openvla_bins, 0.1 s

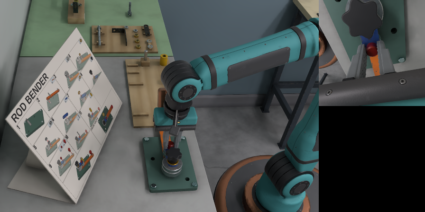R 32 107 1140, -9 75 66, -99 2 -16, 19. Camera 899, 9 -75 -66

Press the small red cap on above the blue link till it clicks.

128 128 128 128 128 128 18
